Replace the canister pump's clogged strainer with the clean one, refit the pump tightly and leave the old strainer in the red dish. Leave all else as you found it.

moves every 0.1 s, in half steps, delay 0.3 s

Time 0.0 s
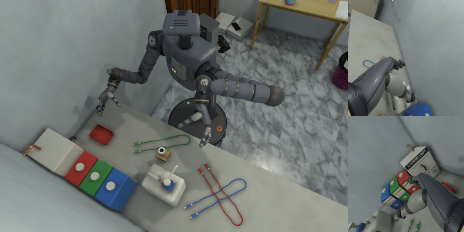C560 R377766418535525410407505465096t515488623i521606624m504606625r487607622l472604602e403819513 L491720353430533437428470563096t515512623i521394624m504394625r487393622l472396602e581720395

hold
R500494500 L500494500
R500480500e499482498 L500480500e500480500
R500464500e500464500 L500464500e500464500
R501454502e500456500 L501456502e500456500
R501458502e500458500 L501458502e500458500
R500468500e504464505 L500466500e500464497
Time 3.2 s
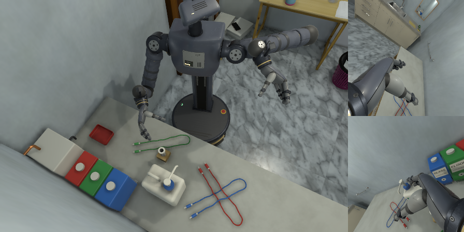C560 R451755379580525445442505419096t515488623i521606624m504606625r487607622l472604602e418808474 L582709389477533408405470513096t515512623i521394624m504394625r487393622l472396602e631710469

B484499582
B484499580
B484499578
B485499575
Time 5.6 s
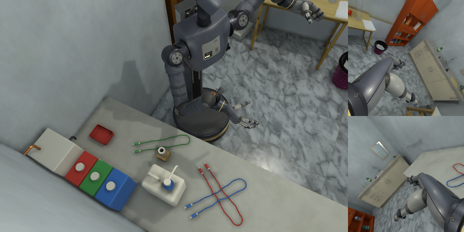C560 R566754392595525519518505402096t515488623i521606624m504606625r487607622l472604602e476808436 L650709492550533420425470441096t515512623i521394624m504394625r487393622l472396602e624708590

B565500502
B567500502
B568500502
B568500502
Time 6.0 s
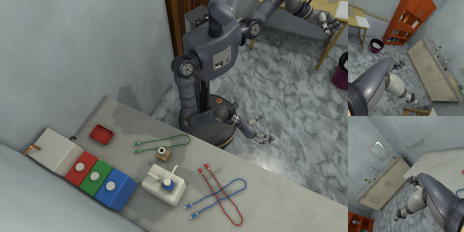C560 R582755367595525519519505402096t515488623i521606624m504606625r487607622l472604602e493808409 L666709468550533420425470441096t515512623i521394624m504394625r487393622l472396602e641708564

B566500502
B562501501
B557501501
B552500500
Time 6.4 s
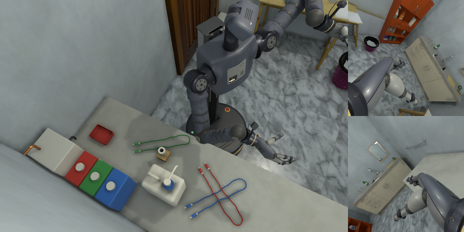C560 R597755345595525519519505402096t515488623i521606624m504606625r487607622l472604602e506808390 L681709446550533420425470440096t515512623i521394624m504394625r487393622l472396602e653708545

B545500499
B537500500
B528501501
B519500501
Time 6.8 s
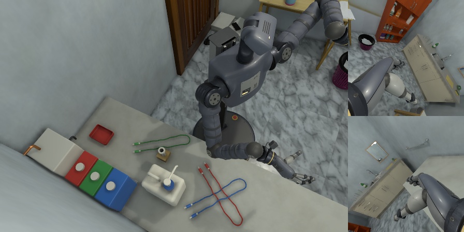C560 R611755324595526520519505402096t515488623i521606624m504606625r487607622l472604602e520808369 L694709425551533420425470440096t515512623i521394624m504394625r487393622l472396602e666708524

B510500499
B503500496
B499500490
B499500482
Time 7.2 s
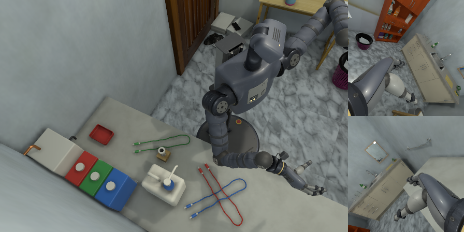C560 R618755315595526520519506402096t515488623i521606624m504606625r487607622l472604602e528808357 L701709416551533421426470440096t515512623i521394624m504394625r487393622l472396602e674708513

B500500473
L500502494 B500500466
R497502497 B500500459
B500500453
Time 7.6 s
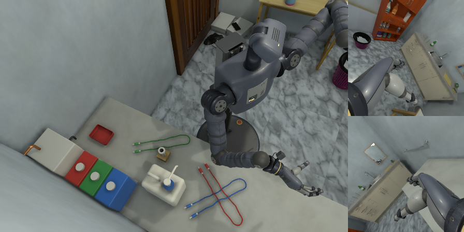C560 R612754314595525517516505401096t515488623i521606624m504606625r487607622l472604602e525808358 L699709413548533419424470443096t515512623i521394624m504394625r487393622l472396602e675708510

B500500447
B500500441
R499500498 L499500498 B500500435
B500500431
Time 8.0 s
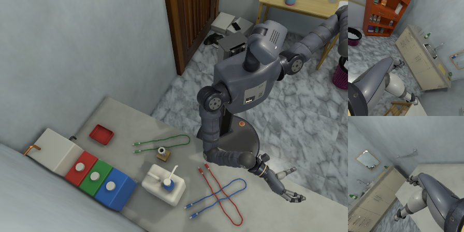C560 R594755308597525504503505400096t515488623i521606624m504606625r487607622l472604602e515808362 L693709394537533413417470453096t515512623i521394624m504394625r487393622l472396602e682708495

B500500427
B500500423
B500500420
L499500498 B500500419
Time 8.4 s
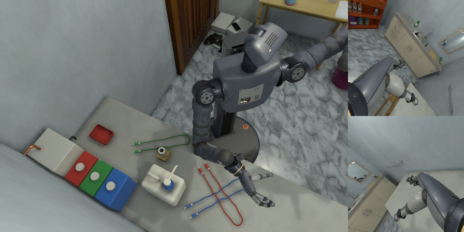C560 R566755303595525485483505402096t515488623i521606624m504606625r487607622l472604602e499808372 L680709367519533408409470471096t515512623i521394624m504394625r487393622l472396602e689708470

B499500418
B499500418
B500500418
B500500420
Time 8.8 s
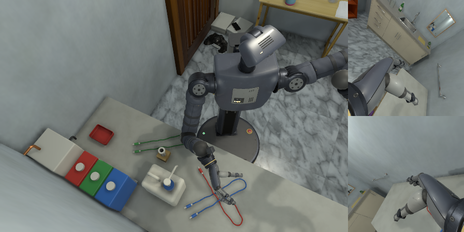C560 R530755306589525462459505409096t515488623i521606624m504606625r487607622l472604602e483808389 L657709340496533406405470494096t515512623i521394624m504394625r487393622l472396602e691708438

B500500422
B500500425
B500500429
B500500434
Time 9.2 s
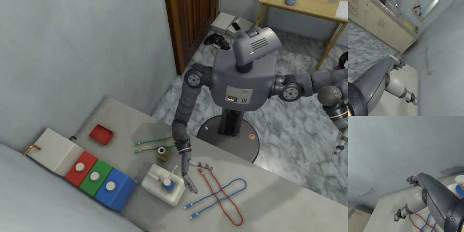C560 R493755319575525439436505423096t515488623i521606624m504606625r487607622l472604602e469808414 L624709317470533410407470520096t515512623i521394624m504394625r487393622l472396602e682707398

L501498502 B500500439
B500500444
L501500502 B500500451
L501500502 B500500458
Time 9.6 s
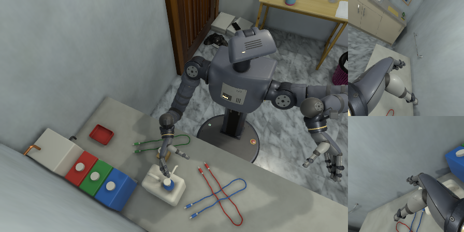C560 R470755333563525426423505436096t515488623i521606624m504606625r487607622l472604602e465808429 L599709307454533417412470537096t515512623i521394624m504394625r487393622l472396602e672707379

L503500500 B499500465
R502500499 L503500500 B499500473
B500500481
B501500489
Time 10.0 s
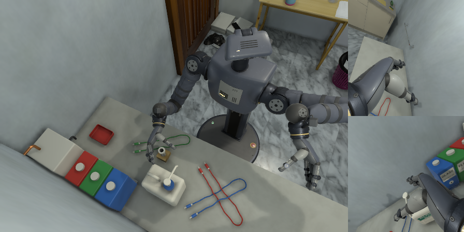C560 R455755347551525418415505448096t515488623i521606624m504606625r487607622l472604602e463808444 L578709303443533425418471549096t515512623i521394624m504394625r487393622l472396602e661708362

R503500497 L503500500
hold
hold
hold
